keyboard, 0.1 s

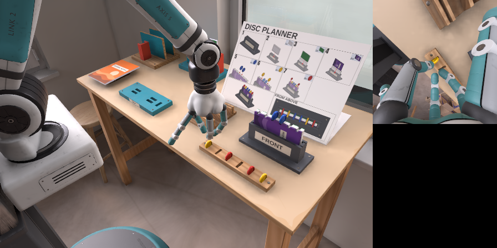R 13 521 621, 0 100 -1, 68 0 -74, 17, tips 0 -17 147, 113 -36 129, 10 13 146, -10 13 146, -112 -36 130. Camera 1395, -6 61 79, 99 10 0

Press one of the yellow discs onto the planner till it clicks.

> f9
